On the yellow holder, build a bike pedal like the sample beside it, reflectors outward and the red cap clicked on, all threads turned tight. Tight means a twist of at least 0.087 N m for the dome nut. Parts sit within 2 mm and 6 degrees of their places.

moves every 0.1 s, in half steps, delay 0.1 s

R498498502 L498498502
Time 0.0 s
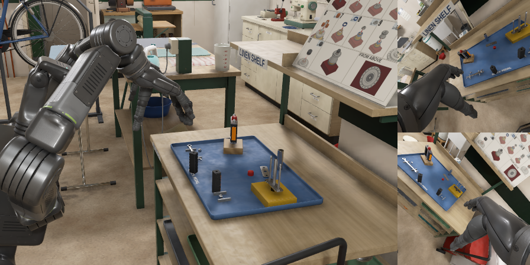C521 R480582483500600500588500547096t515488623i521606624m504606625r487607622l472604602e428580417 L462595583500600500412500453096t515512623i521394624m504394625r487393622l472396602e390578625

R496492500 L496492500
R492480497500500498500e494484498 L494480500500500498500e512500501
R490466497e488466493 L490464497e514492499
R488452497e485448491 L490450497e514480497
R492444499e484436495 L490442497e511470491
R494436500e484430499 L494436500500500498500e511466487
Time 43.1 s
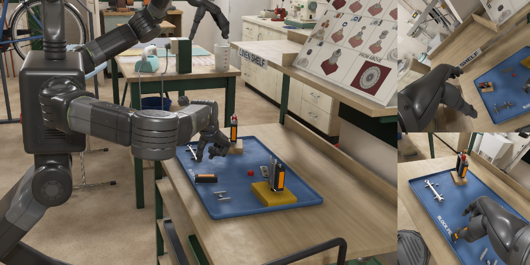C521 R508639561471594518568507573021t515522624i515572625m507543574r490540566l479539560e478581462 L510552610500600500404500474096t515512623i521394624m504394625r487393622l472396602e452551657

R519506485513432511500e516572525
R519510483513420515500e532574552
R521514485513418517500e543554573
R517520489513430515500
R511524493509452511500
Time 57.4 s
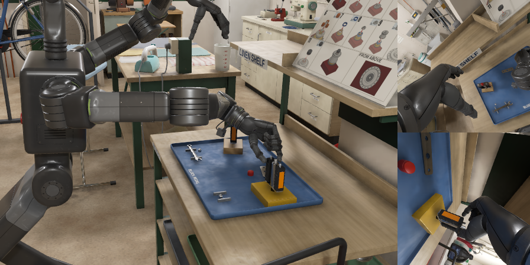C521 R555628538523552418595507531020t515522624i515571626m506543574r490542565l479539559e495577499 L510552610500600500404500474096t515512623i521394624m504394625r487393622l472396602e452551657

R498450500e496470498
R498464500
R498480500
hold
R498496500
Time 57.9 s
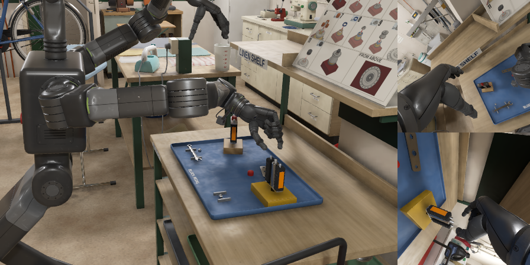C521 R555619538523552418595507531020t515522624i515571626m506543574r490541566l479539559e494572499 L510552610500600500404500474096t515512623i521394624m504394625r487393622l472396602e452551657

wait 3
Rt500499500i499501500
Rt500492501i499510501
Rt500480502i499522501
Rt500471500i500530499
Rt501473497i501525497
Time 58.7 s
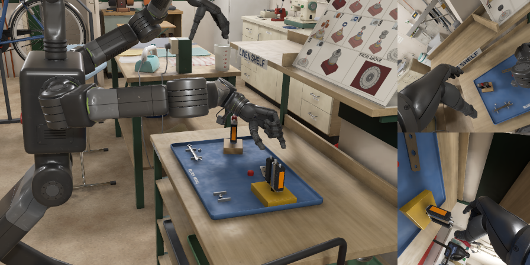C521 R555619538523552418595507531040t515510626i514587627m506543574r490541566l479539559e494572499 L510552610500600500404500474096t515512623i521394624m504394625r487393622l472396602e452551657

Rt500483497
hold
hold
hold
R501514518516506501500t500509502i499495502
R503532540536512503500t500515502i499489502
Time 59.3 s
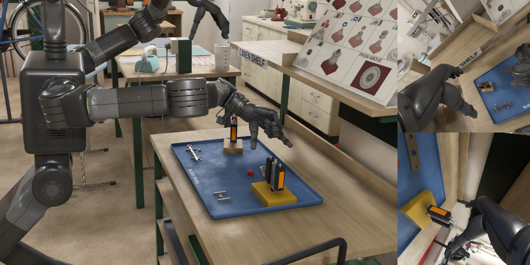C521 R555619538523552418595507531072t515488623i515605624m506543574r490541566l479539559e494572499 L510552610500600500404500474096t515512623i521394624m504394625r487393622l472396602e452551657

R505554565558518506500t501515501i500488501
R507568577572520507500t500509500i500488497
R508578585582524508500i500490492e505558514
R508582587586526508500t500499499i500489485e502562506
R508580583582524508500t500487498i501489485e498564502
